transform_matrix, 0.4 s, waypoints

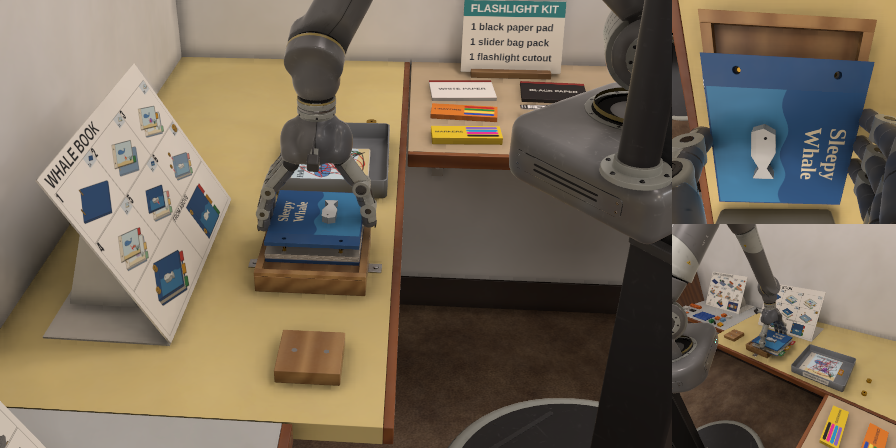R 385 347 76, 1 1 -100, 66 75 2, 146, tips 0 -86 177, 30 84 178, 0 84 178, -30 84 179. Base. Camera -636 1039 804, 69 -50 -52, -59 -81 -1
matrix: -0.752 0.659 0.008 0.385 0.659 0.752 0.014 0.347 0.003 0.016 -1.000 0.076; gripper: 0.146; thumb: 0.000 -0.086 0.177; index: 0.030 0.084 0.178; middle: 0.000 0.084 0.178; ring: -0.030 0.084 0.179
base: 0.000 0.000 0.000

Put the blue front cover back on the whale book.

matrix: -0.753 0.658 0.007 0.385 0.658 0.753 0.016 0.348 0.005 0.017 -1.000 0.075; gripper: 0.131; thumb: 0.000 -0.079 0.179; index: 0.030 0.079 0.180; middle: 0.000 0.079 0.180; ring: -0.030 0.082 0.179
